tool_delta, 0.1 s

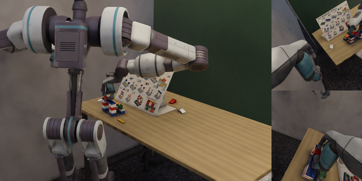R -178 730 2007, -9 99 -8, -55 1 84, 15, tips 25 34 133, 26 82 135, 9 56 79. L -509 585 2220, 4 99 -12, -83 -3 -55, 23, tips 24 -28 133, 25 -88 135, 8 -55 93. Base. Camera 826, 0 32 95, 100 0 0

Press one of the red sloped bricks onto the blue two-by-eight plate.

R500500499500500500501t500499500i500500500m500500500 L500500500500500500501t500500500i500500500m500500500 B500500500
